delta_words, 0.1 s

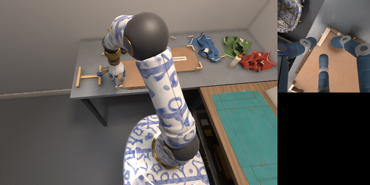R -122 627 434, -1 100 -10, -10 10 99, 28, tips 0 -22 146, 19 11 147, -19 11 147. Base. Head -6 60. Camera 703, 0 87 50, 100 0 0

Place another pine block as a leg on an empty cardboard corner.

R up 3 open 1t500500500i500500500m500500500
